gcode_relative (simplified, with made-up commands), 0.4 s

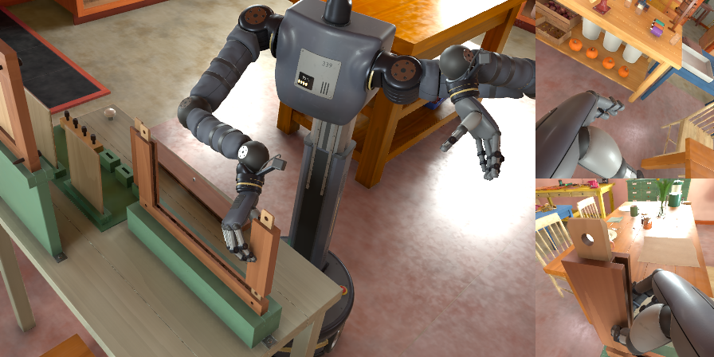R 647 142 261, 19 63 -76, 97 -25 4, 19, tips 15 29 124, 21 63 126, 5 63 125, -13 59 122, -28 59 109. L 374 471 515, 84 5 -55, 25 -92 31, 96, tips 15 12 123, 21 -106 124, 4 -106 125, -13 -107 122, -28 -104 102. Base. Camera 1399 510 1194, -69 -33 -65, -51 86 10

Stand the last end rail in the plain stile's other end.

T1 G91 G1 X0.1 Y0.2 Z-4.3 A0.0 B0.0 C0.0 S4.5
